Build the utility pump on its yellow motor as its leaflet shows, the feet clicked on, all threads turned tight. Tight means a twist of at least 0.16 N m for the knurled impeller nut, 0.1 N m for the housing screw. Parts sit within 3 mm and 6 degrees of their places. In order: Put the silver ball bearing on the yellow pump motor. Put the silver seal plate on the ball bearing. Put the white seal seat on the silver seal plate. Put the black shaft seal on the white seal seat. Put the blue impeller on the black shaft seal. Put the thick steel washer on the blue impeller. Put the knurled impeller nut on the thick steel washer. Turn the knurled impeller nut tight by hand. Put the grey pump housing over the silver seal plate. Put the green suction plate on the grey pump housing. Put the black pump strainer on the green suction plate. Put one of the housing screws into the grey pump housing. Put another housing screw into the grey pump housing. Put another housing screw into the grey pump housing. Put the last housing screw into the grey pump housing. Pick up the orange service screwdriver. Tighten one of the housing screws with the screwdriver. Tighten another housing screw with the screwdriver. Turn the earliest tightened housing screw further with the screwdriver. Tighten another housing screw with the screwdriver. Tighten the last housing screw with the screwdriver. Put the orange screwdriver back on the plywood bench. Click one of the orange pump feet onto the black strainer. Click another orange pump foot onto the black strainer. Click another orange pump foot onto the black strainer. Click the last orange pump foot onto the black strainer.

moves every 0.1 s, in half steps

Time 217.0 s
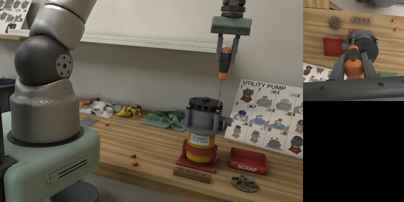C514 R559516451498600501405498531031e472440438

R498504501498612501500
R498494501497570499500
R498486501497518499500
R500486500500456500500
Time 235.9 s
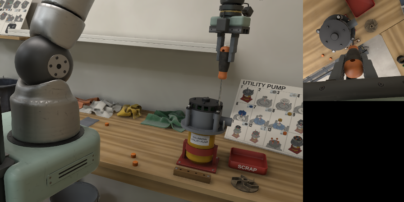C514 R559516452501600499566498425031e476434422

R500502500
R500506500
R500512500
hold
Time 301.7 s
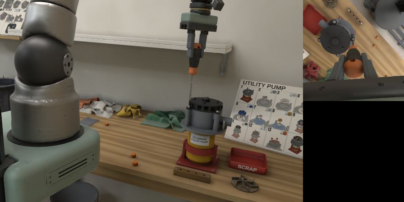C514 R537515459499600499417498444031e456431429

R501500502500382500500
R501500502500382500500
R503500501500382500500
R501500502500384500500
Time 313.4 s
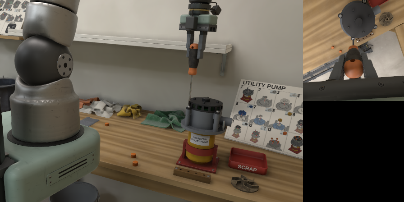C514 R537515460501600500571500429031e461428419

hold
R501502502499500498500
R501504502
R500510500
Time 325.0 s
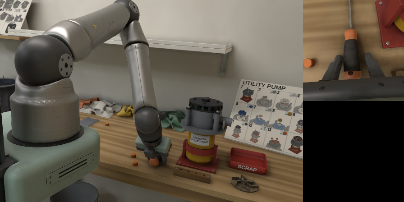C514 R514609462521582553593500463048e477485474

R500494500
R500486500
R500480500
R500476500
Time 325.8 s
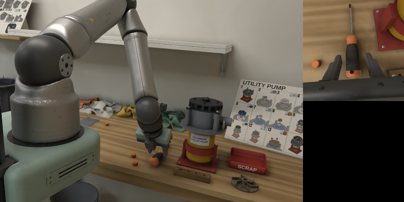C514 R514600461521583552593500463048e474475470

R466470491472514519500
R433482478451524532497
R428490474448526531500e474408437
R448502477459520521497e506444450
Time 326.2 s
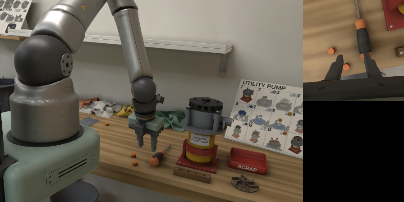C514 R502596458509597524586505449041e465456460

R460512483467516515500
R461514486471514513500
R475516490478512509500
R487518496487508505500e514512506
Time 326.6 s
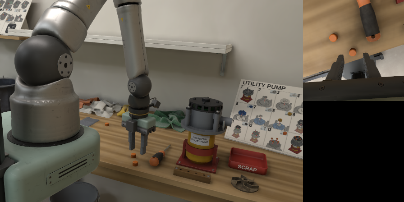C514 R495598455502600503580500439038e471452454

R489514497
hold
hold
R500502500
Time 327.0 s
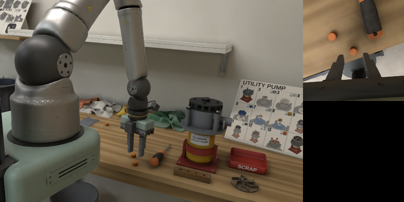C514 R494600454501600500579499438038e472453455

hold
hold
R500514500499500503500
R500528500
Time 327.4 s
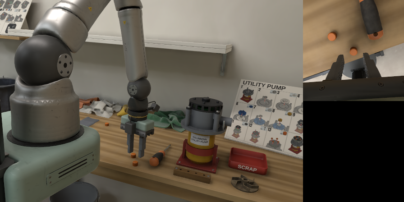C514 R494601454500600500579500438038e473455456

R500534500
R499534498
R500530500
R501522502
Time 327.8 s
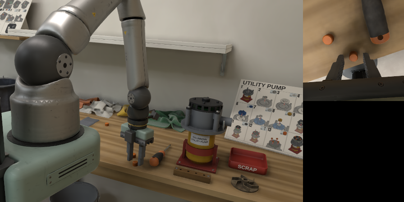C514 R494608454499600499579500438038e476462461

R500510500
hold
R500500500
R500500500500500500462
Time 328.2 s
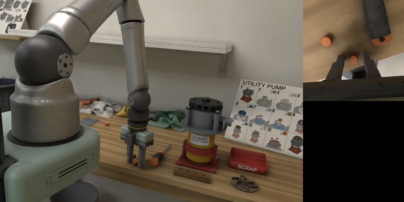C514 R494610454499600500579500438038e475463463

hold
hold
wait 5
R497502499
hold
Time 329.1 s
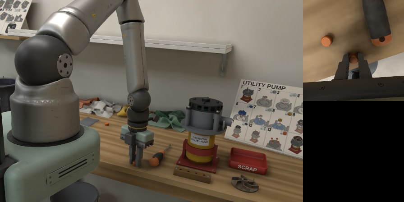C514 R494610454500600500579500438017e475463463

hold
hold
R498480501500502500500
R498458501
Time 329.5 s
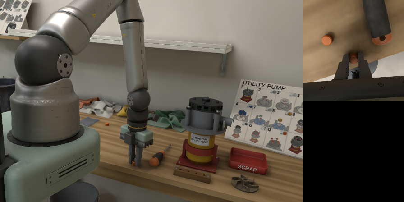C514 R493609454499600500578500438017e475461461

R504440500500504500500e490442454
R508432503500506500500e446446474
R505428502500506500500e425452480
R512414501500510500500e416450471
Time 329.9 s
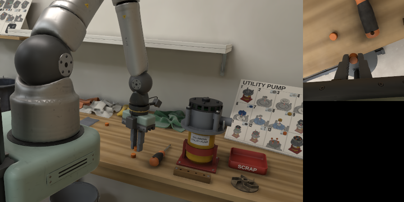C514 R494596455500600500576500435017e466449453

R522392504498514501500
R533380508498518501500
R547380508498520501500
R561388509500520500500e461470459
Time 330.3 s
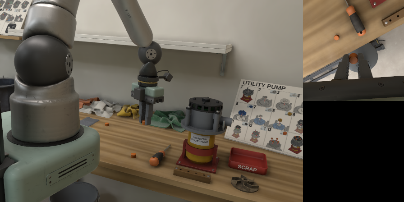C514 R501569456499600500567501426017e450438443

R573394514499522498500
R584404520497522499500
R596414520500522500500
R606424522500522500500
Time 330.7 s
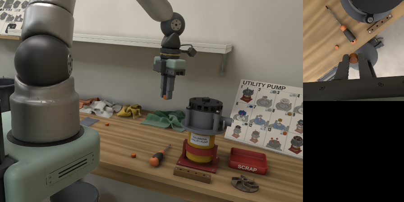C514 R519548459499600500554500416017e449436440

R612434521500522500500
R616446524500520500500e560540546
R620454524500520500500
R621476521502518499500
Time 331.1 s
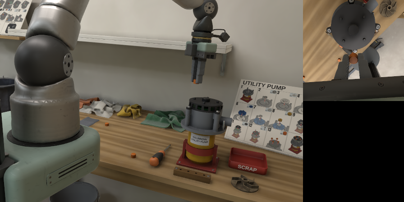C514 R544535464499600499540500408017e462444449

R619504513502516499500
R587538503502514499500
R535570493501510497500e537540524
R502570490501506497500
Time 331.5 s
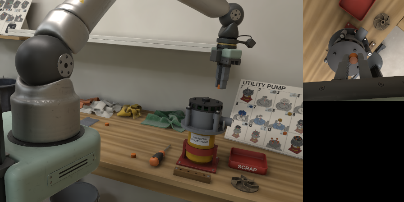C514 R562542464499600500530500405017e477455454

R495550494
R495528496
hold
hold
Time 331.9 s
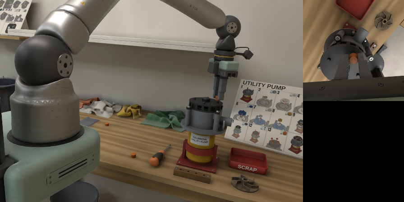C514 R561549463499600500529500404017e478457456

hold
hold
R503504501
R503508501
R503512501
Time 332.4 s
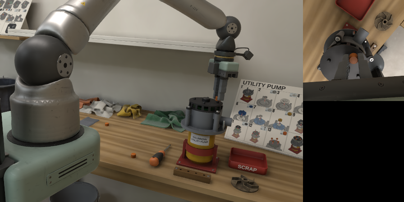C514 R561550464499600500529500404017e478457456

R500514500
R500516500
R500520500
R501520502
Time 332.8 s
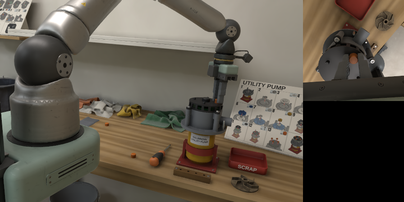C514 R561552463499600500529500404017e479458456

R501524502
R501526502498502501500
hold
hold
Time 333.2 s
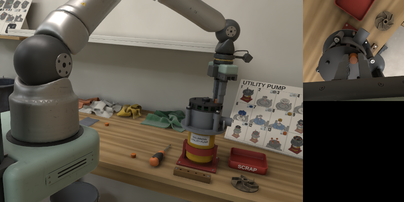C514 R561552463499600500528500404017e479458457

R500514500
R500504500
R500502500
R500502500500500500510
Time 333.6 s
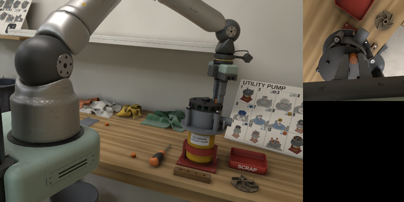C514 R561552463499600500528500404017e479458456

R500502500500500500508
hold
hold
R500498500
R500490500
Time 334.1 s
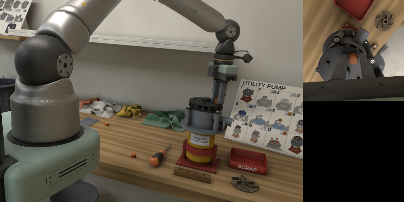C514 R561552463499600500528500404025e479458456

R500482500
R500474500500498500500e493494499
R494468501
R462466504500492500500
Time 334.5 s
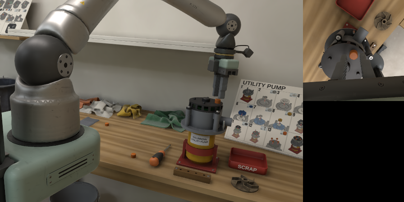C514 R561546464499600500529500404025e477456456

R427470506500486500500
R399490509500482500500
R386514509500480500511e417458479
R383530508498476501500
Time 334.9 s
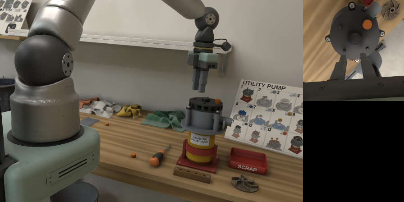C514 R544544465500600500539500408028e461446451

R384538510498472501500
R387548508500472500500
R391554507500470500500e452482482
R396564508501470502500e463494494
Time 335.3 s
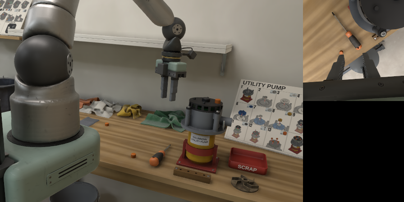C514 R516554467500600500560500420036e448440446

R406576510501470502500
R418588506500472500500
R430598504500472500500
R445606503500474500500
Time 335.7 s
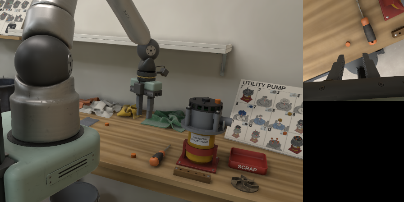C514 R499571469500600500574500433036e446443450

R461610502500478500500e542550555
R474600502500484500500
R485584501501488502500
R496558500501492502500
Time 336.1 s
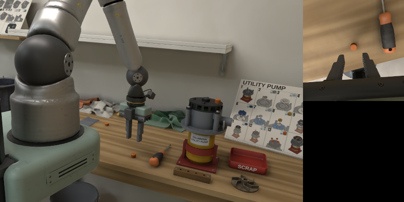C514 R491595469500600499584500446036e457453460

R500534500
R499514503502498499500
R498504501
R502500499500500500500
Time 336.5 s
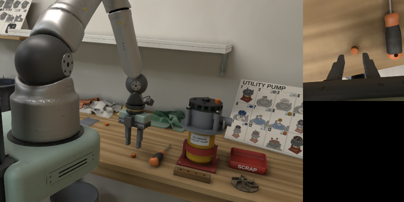C514 R491600470500600500585500448036e461456462

R500500500
hold
R500502500
R502514499
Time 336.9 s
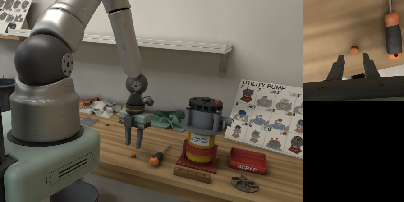C514 R491600470500600500585500448036e461456462

R503528501
R503534501
R502536499
R500530500e535520502
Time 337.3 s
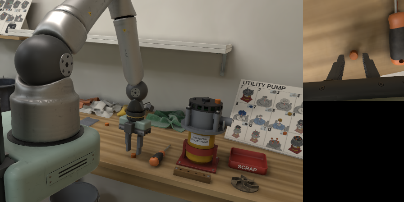C514 R491606470500600500585500448036e468461464

R500522500e528516501
R500510500e516508501
Re506502499
Re502500499
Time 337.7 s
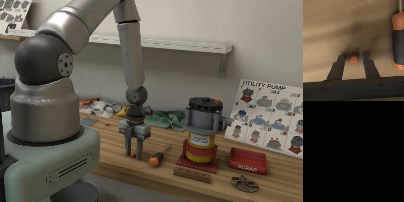C514 R491610470500600500585500448036e472463464

R500500500500498500464e500500500
Re500500500
Re500500500
Re500500500
Re500500500
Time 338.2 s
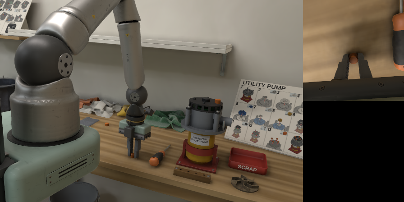C514 R491610470500600500586500449018e472463464

Re500500500
Re500500500
Re500500500
Re500500500
Re500500500
Re500500500
R500496500
R500480500
R500458500500502500500
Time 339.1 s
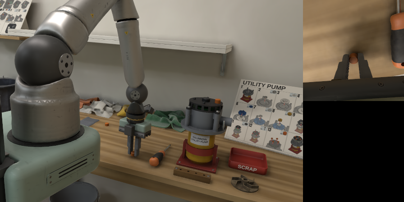C514 R491607470500600500586500448018e470462463

R503426501500504500500
R507398501500506500500
R513382500500508500500
R521378501500508500500e423438443
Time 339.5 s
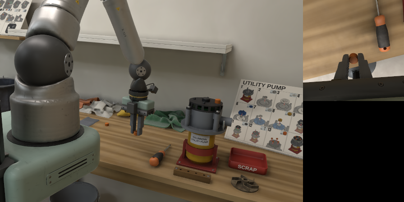C514 R493584470500600501583501444018e454449456

R529378503500510500500e437446443
R536380504498510501500
R548384507497510499500
R557390507499512498500
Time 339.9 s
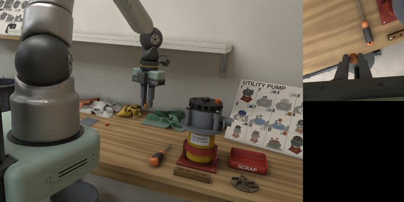C514 R502558471500600500578500438018e444438443

R567394508500512500500
R576400508500512500500e511492486
R586408510498512501500
R591414512500512500500
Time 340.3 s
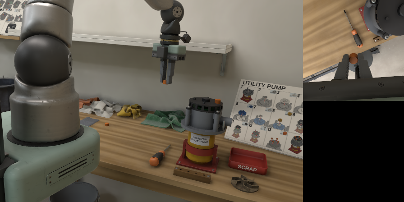C514 R516539472499600500573501432018e446435439

R603424512500512500500
R607436512499512498500
R612458517499510498500
R613484514500510500500e577552550
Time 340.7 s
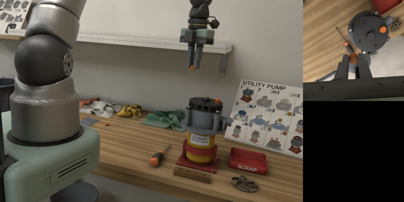C514 R542525475499600499566500425018e458441445

R596536512500510500500
R570582509502508499500
R539596505502506499500
R517586503
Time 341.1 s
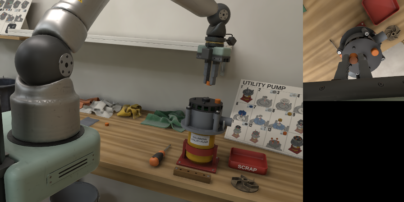C514 R556541476499600500562501421018e473453454

R504562500501502497500
R500540500e503516514
hold
R498506501
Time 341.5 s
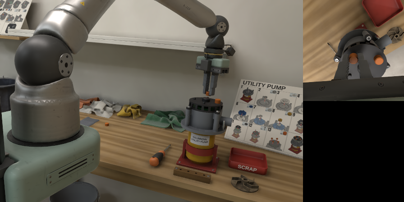C514 R556548477500600500561500421018e474456457

hold
hold
R500506500498502501500
R500510500
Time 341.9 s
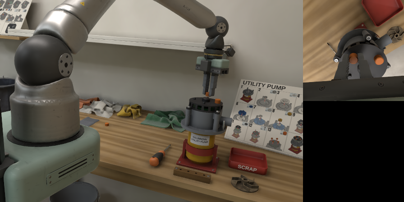C514 R556549476499600499561500421018e474457458

R500514500
R500514500
R500516500
R500516500
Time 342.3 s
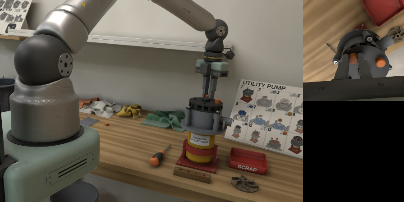C514 R556551477500600500561500421018e475458458

R500520500
R500524500
R501524502
hold
hold
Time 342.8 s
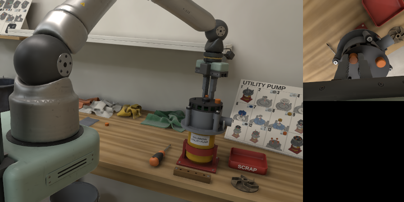C514 R556552476500600500561500421018e475458458

R500514500
R500504500
R500502500
R500502500500500500510
